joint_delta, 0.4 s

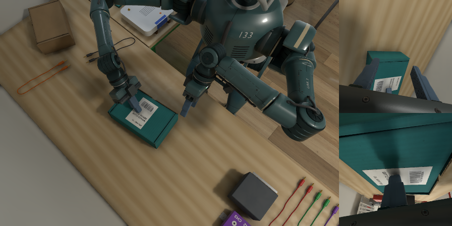R joints 98 59 -99 107 -68 53 -52, 481 -157 868, 19 59 -79, -98 3 -22, 0. L joints 106 21 -80 118 -99 99 3, 409 24 972, 50 -2 -87, 87 -2 50, 60. Torso joints 251. Base. Camera 701 158 1725, -30 -22 -93, -55 83 -2

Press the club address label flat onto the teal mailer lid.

R507504505508501507508500 L500498499499499501502500 B500500500
